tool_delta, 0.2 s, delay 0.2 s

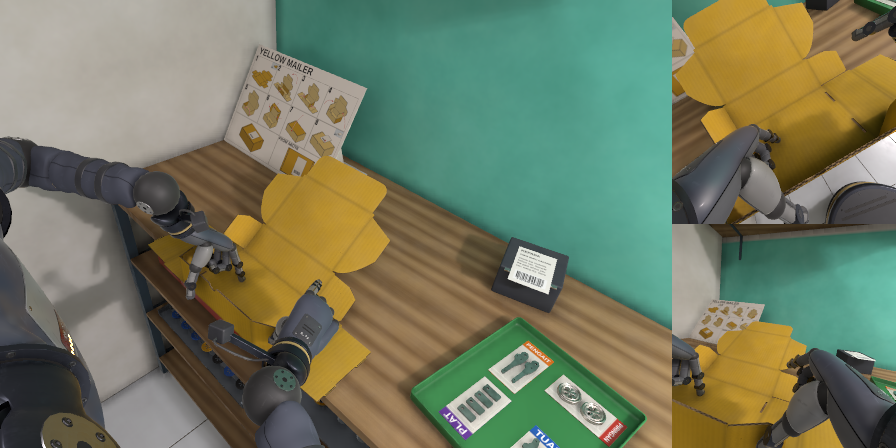R -32 600 528, -16 69 70, 59 -50 63, 75, tips 16 -15 122, 15 106 124, 6 44 75, -10 41 67, -22 39 59. L -196 652 630, -3 94 -34, -69 -26 -67, 68, tips 15 7 123, 15 -108 123, 6 -44 74, -10 -40 66, -21 -39 60. Base. Camera 1501, 4 61 79, 100 -6 0

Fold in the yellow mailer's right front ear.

R533527532500500500495t498505502i500500500m500500500r500500500l500500500 L496503512493500498485t501500500i499517504m500500500r500500499l500500499 B500500500
